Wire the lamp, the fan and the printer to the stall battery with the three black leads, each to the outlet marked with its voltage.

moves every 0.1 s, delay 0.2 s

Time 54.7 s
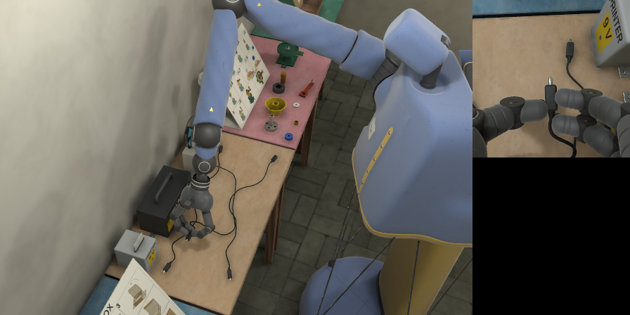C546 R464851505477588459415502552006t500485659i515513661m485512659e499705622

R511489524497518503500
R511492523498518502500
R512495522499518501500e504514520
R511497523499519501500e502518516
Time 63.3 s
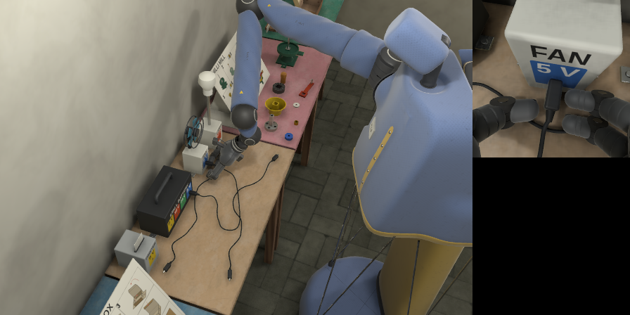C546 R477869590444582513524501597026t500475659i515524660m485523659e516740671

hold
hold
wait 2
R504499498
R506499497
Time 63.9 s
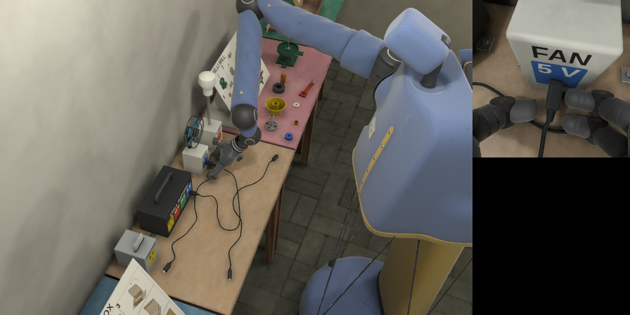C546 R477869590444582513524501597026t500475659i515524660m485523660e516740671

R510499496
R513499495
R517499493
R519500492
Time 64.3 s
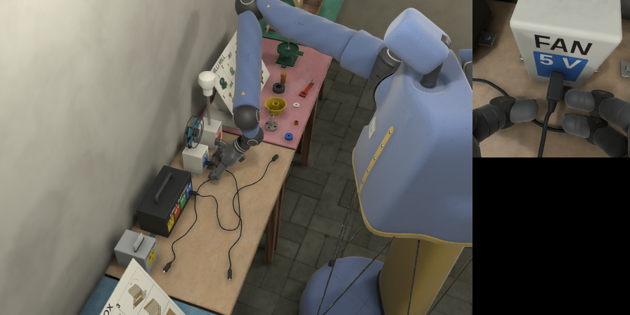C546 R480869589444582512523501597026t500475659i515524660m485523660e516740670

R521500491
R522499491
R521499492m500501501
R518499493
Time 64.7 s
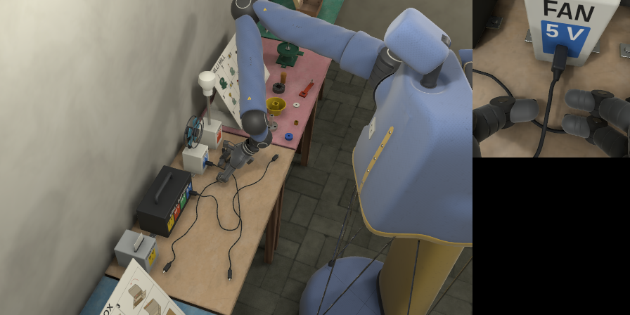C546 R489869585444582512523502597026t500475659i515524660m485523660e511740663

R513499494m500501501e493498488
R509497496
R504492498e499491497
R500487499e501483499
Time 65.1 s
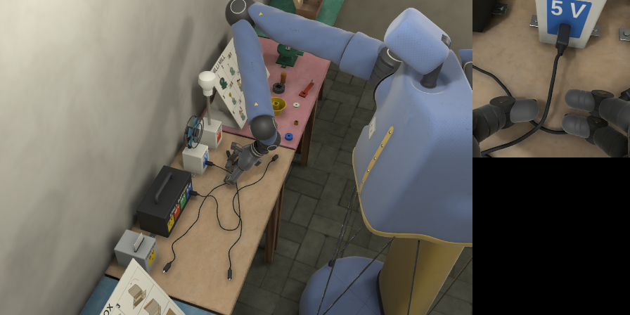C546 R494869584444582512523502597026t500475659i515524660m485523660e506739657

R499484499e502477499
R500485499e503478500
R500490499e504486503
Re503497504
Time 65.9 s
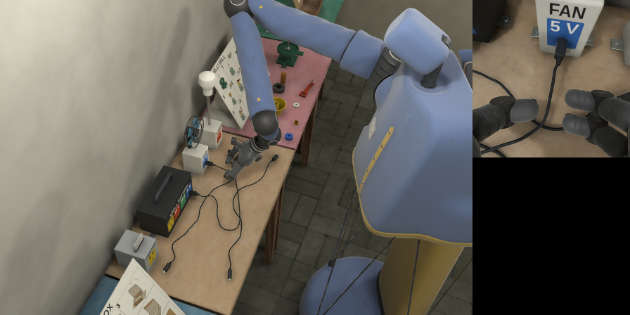C546 R494863584444582512524501597026t500475659i515524660m485524661e506729653

R502497504499510498500e495484484
R502497507499515497500e493474477
R501496508499517496500e496478481
R502497510499519496500
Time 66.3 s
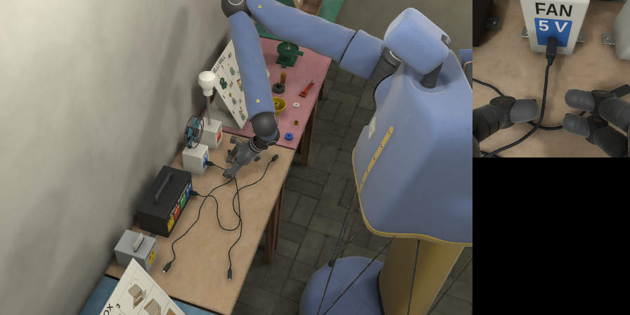C546 R494862586447583517534502594026t500475659i515524660m485524661e504725649

R501497511498519496500
R501497511498519496500
R501498511498519496500
R500498510498519497500
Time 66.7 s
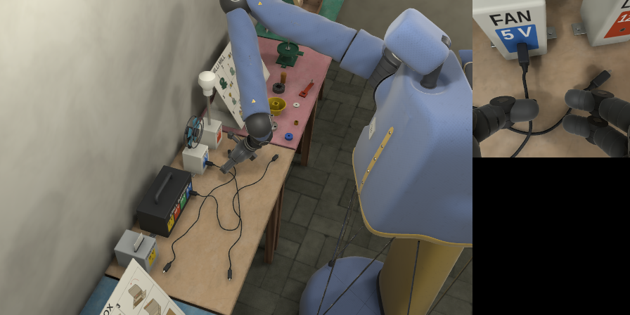C546 R495862591460587529562502579026t500475659i515524660m485524661e503718644

R500499510498519497500
R500499511497519497500e508499515
R501500511497518497500e509500518
R500501511497518497500e509502519
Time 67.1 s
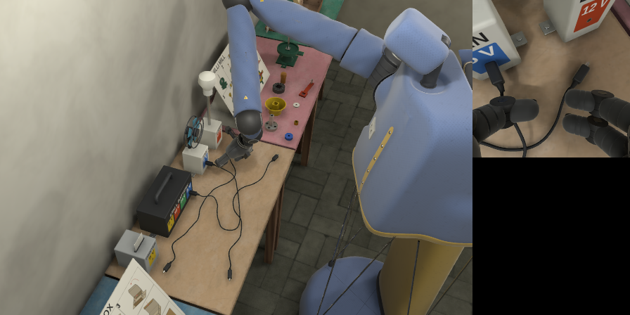C546 R495862596472589535579501561026t500475659i515524660m485524661e504717646

R500502511497519498500e509504520
R500502512496519498500e511505521
R501502512496518498500
R500501512497517499500
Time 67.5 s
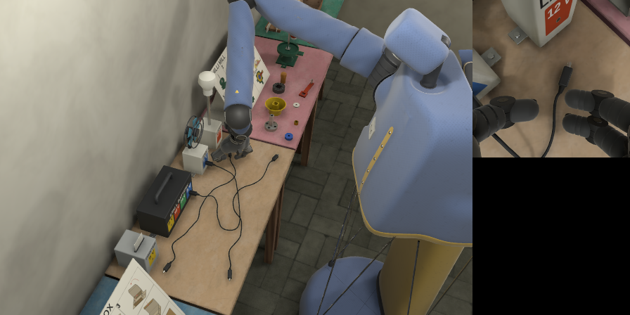C546 R495863601485592536593500537026t500475659i515524660m485524661e508717653

R500502511497515499500
R500501508497513500500
R501500505498509500500
R501499503499506500500
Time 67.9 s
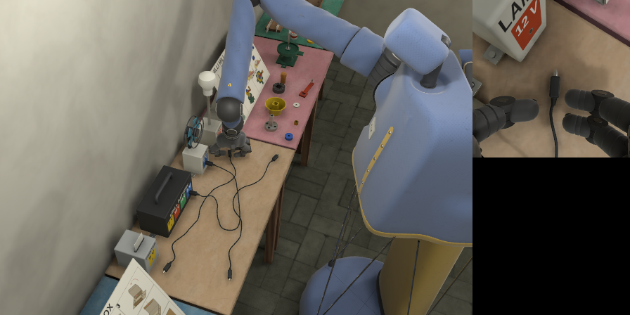C546 R495865606496594533599500513026t500475659i515524660m485524661e512719661

hold
R500499499
hold
hold
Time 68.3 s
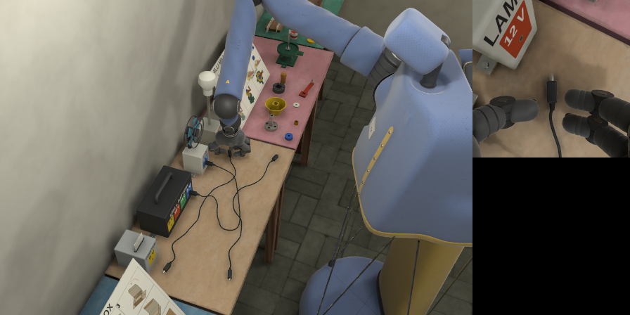C546 R495865608498595532600500506026t500475659i515524660m485524661e514720664

R502501501500499500500
R502503502
R502506503500498500500
R501509503
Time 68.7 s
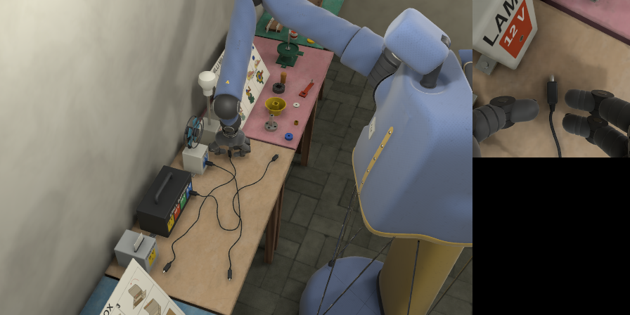C546 R495866608498595532600500507026t500475659i515524660m485524661e515721665

R501509501
R501507500
R501503499
R501501499e499501498
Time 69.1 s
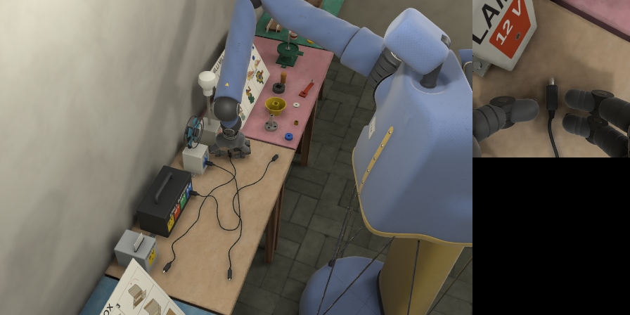C546 R495870609498595532600500508026t500475659i515524660m485524661e514724665

Rt500504500i500496500m500495500
Rt500505500i500495500
Rm500495500
Rt500503500i500495500m500495500
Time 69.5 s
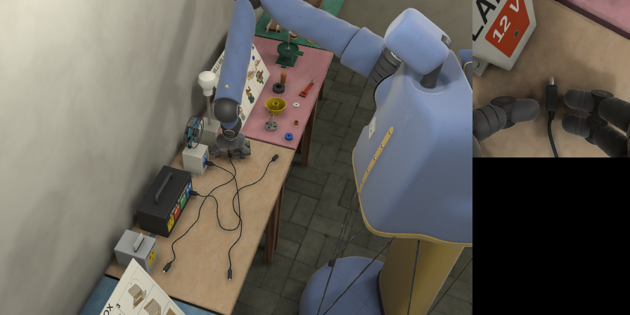C546 R495870609498595532600500508023t500477659i515522660m485522660e514724664

Rt500503500i500495500m500495500
R501499499i500495500
Rt500503500i500495500m500496500
Rt500504500i500495500m500496501
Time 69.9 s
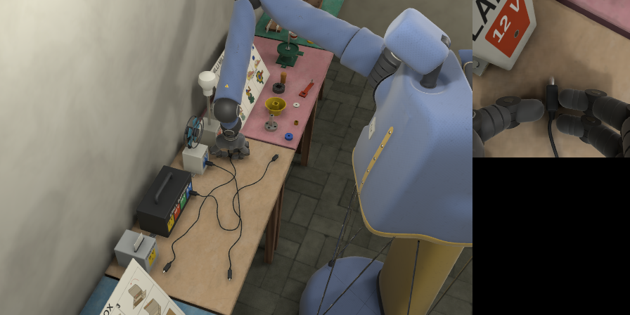C546 R495870609498595532600500508013t500481659i515516660m485516660e514724665

Rt500504500i500495500m500496501
Rt500499500i500501500m500496501
Rt500502498i500497498m500499499
Rt500507495i500494496m500496497
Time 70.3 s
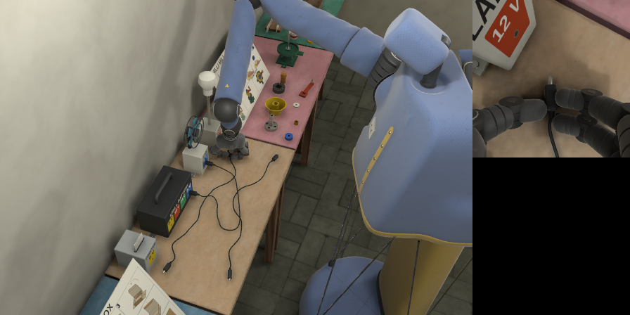C546 R495870609498595532600500508007t500483659i515513661m485512660e514724665

Rt500506497i500496498m500498498
Ri500495498m500497498
Rt500506498
Rt500506497i500494497m500496498
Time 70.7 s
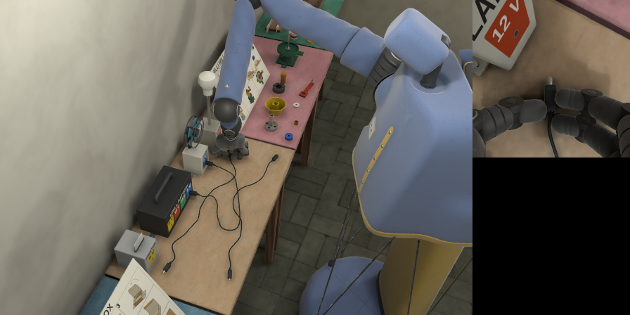C546 R495870609498595532600500508006t500484658i515513660m485512659e514724665

hold
Rt500507496i500493497m500495498
hold
Rt500508496i500492497
R501495499i500492496m500494497
R501490498501499500500t500509495i500491496
R502485497501494501500t500510495i500490495m500493497
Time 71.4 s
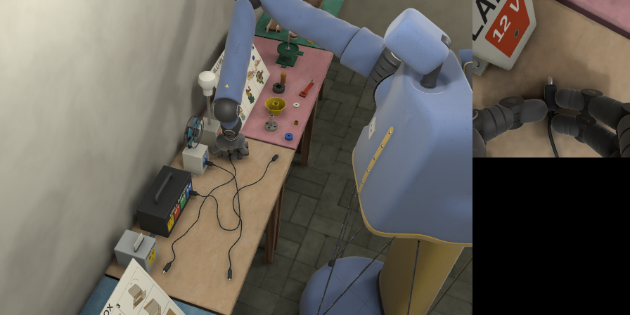C546 R495870609498595532600500508006t500484658i515513661m485511660e514723665

R504482496502489501500m500493496
R505483497502485500500t500510494
R504485497503483500500t500510494i500489494m500492496
R505486500504482501500t500511494
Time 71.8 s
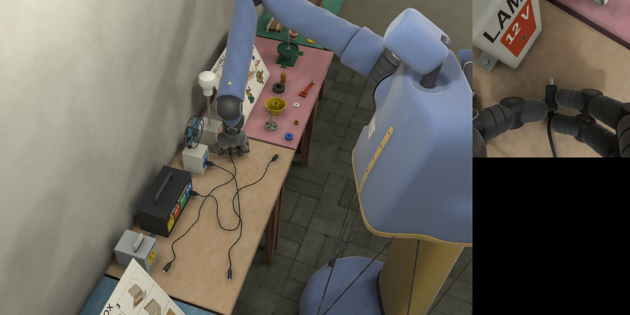C546 R496865608494594533599500517005t500485659i515514661m485511660e515720664

R507487502504482502500e503490500
R509487504505483503500
R509488506505483504500
R510490507505483504500
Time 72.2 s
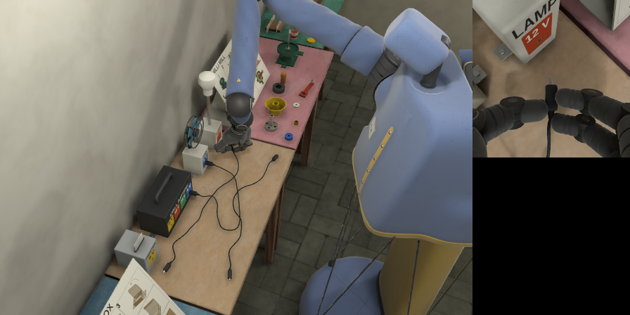C546 R498859609482592535590500545005t500485659i515514661m485511660e515714663

R510492508504483503500
R510496509503483502500
R511500511502482501500
R510504511500482500500i500488494m500491495e532513542
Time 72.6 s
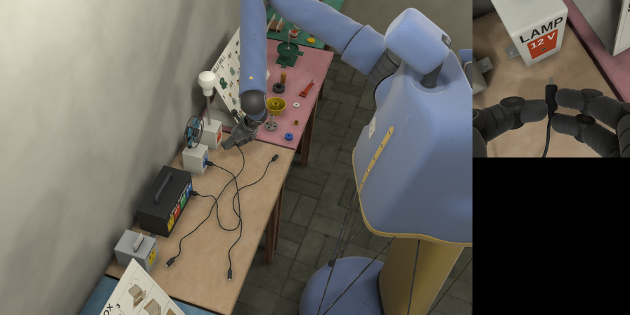C546 R501855612470589535577501563005t500485659i515514661m485511660e517713666

R506508511499483499500t500513492i500487493e541517552
R497510512498484497500t500514492i500486493m500489494e550521557
R489510512498485496500t500515491i500485492e553522555
R485507510498489496500e546526545
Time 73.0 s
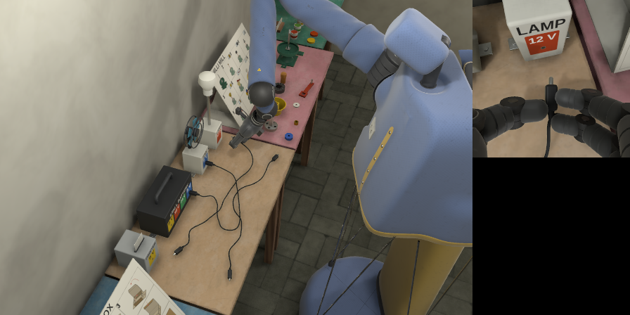C546 R504857617462589526558501581005t500485659i515514661m485511660e529717681

R485505506498493497500m500488493e536528534
R490503503498496498500t500514492i500486493m500489494e525525523
R494501502499497499500t500512493i500487493m500490495e518519516
Rt500511494i500488494m500491496
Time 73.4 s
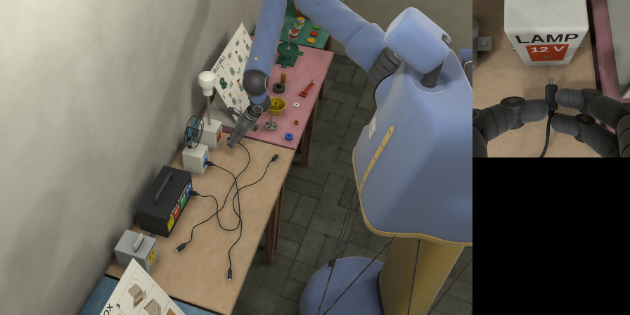C546 R498862621464592518544500590005t500485659i515514662m485511660e545727697

Rm500491495
hold
hold
R500498499499500499500
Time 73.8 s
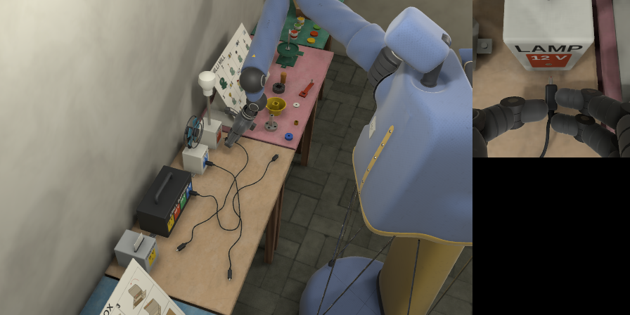C546 R496862622464592516541500591005t500485659i515513662m485511661e548731700

R497498499499500498500e509507507
R495497500499499497500e509510507
R495497500498499496500e508510506
R495497500498499496500e508508506
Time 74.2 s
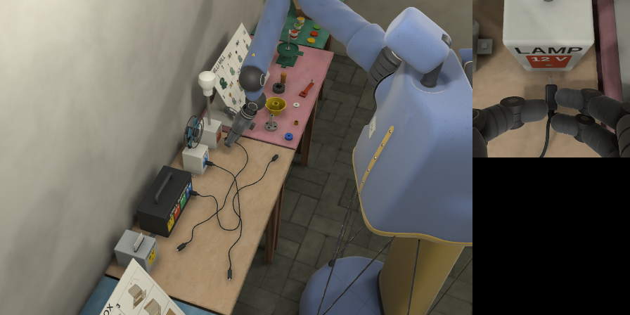C546 R496862622466593515541501591005t500485659i515513662m485511661e549732701

R496499500
R497499500500500500500
R496498501
R496498501
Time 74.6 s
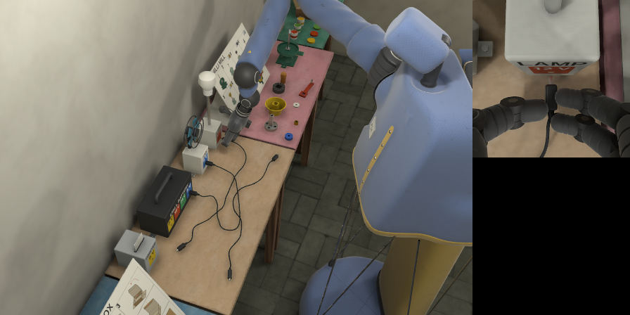C546 R493862622470595513540500592005t500485659i515513662m485511661e551734703

R497499500
R497499500t500512493i500487493
R495499501t500514492m500490494
R494499501t500515491i500485492m500489493
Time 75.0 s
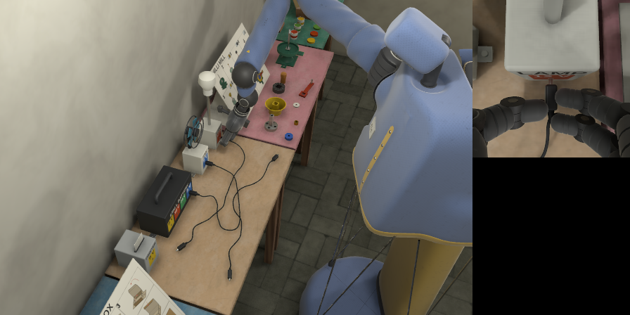C546 R492862623470595513540500591005t500485659i515513662m485511661e551734703

R494499501i500485491m500488492
R494499502t500515490
R494499502
R495499501
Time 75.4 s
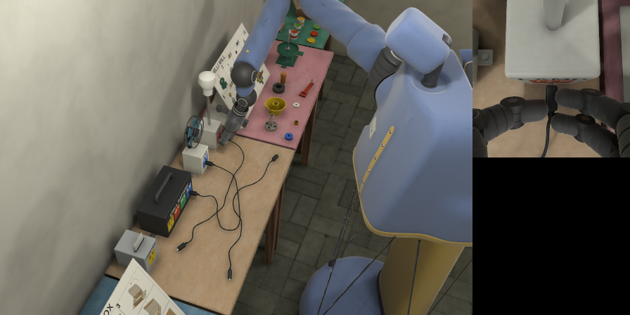C546 R490862623470594513540500591005t500485659i515513662m485511661e551734703

hold
hold
R498499500t500513492i500487493m500490494
R501498499t500504496i500496495m500499496
